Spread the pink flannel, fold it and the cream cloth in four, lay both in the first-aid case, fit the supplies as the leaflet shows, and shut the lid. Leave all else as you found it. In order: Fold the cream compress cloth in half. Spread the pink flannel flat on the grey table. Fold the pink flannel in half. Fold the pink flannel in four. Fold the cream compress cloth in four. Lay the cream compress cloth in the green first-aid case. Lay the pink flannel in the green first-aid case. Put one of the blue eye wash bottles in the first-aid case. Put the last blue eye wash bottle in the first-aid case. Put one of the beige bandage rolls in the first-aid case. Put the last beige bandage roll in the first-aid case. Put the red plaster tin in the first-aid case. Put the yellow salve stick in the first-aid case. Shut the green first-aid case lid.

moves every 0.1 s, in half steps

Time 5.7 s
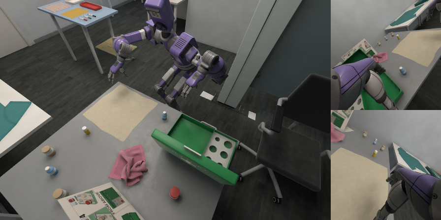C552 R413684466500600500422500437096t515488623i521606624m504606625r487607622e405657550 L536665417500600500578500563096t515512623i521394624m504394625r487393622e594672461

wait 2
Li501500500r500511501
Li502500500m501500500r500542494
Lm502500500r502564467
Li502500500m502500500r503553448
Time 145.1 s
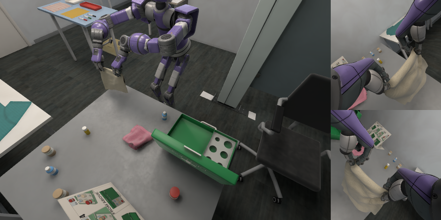C552 R385667475500600500484500401000t514541626i523556626m506554626r490543556e381629572 L418667461500600500565500576000t516456623i524443624m506445625r490457556e501605445

R492464485 L492464485
L497488494
hold
hold
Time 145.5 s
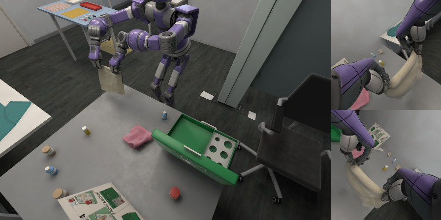C552 R384662473500600500484500401000t514541626i523556626m506554626r490543556e381627570 L417662459500600500565500576000t516456623i524443624m506445625r490457556e501603445

hold
hold
hold
hold
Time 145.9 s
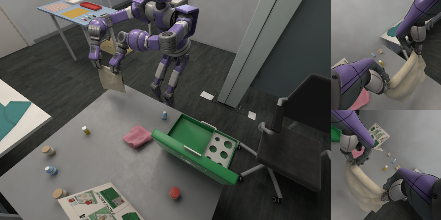C552 R384662473500600500484500401000t514541626i523556626m506554626r490543556e381627570 L417662459500600500565500576000t516456623i524443624m506445625r490457556e501603445

hold
hold
hold
hold
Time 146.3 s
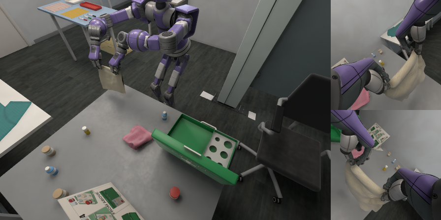C552 R384662473500600500484500401000t514541626i523556626m506554626r490543556e381627570 L417662459500600500565500576000t516456623i524443624m506445625r490457556e501603445

hold
hold
hold
R501494480498504500500 L501496476498504500500
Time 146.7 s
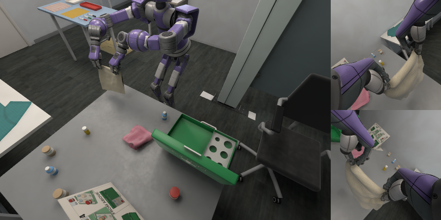C552 R384662473500600500484500401000t514541626i523556626m506554626r490543556e381627570 L417662459500600500565500576000t516456623i524443624m506445625r490457556e501603445

R503488459496506502500 L502488449496508502500
R508482438495508505500 L502482423493512505500
R509480424493510507500 L503478409491514505500
R510478420491510507500e518488433 L502478405491514505500e541492489
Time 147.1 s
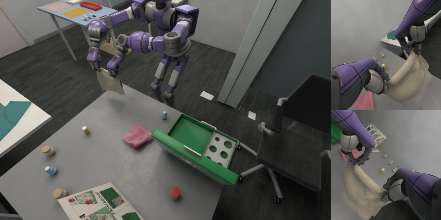C552 R385659460497600496478496403000t514541626i523556626m506554626r490543556e384626559 L417659444497600495571505571000t516456623i524443624m506445625r490457556e508602443

R509478424491510507500 L500478407493514507500e535492492
R508480436491508505500 L502480419493512507500
R506488455494506503500 L501486443495508505500
R503492477496504502500 L500492472
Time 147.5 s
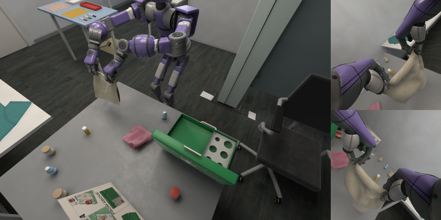C552 R386655446493599491472490405000t514541626i523556626m506554626r490543556e387624547 L417655427493599491576511564000t516456623i524443624m506445625r490457556e514601442

R499498494 L501498490498500500500
hold
hold
hold
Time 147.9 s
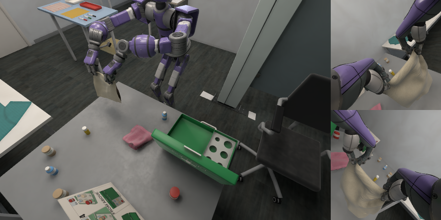C552 R386654446492599490471489405000t514541626i523556626m506554626r490543556e388624547 L417654426493599490576512564000t516456623i524443624m506445625r490457556e514601442

hold
hold
hold
L500500500 B500501500
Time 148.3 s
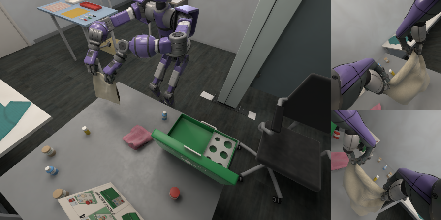C552 R386654446492599490471489405000t514541626i523556626m506554626r490543556e388624547 L417654426493599490576512564000t516456623i524443624m506445625r490457556e514601442

B500504501
B499507502
B498511503
B497514503
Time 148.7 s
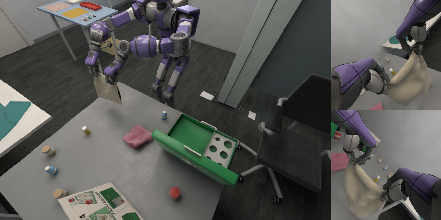C552 R388655444493599490472489405000t514541626i523556626m506554626r490543556e390624545 L419655425493599490576512564000t516456623i524443624m506445625r490457556e517601440

B497517504
B497519505
B497522506
B496525506
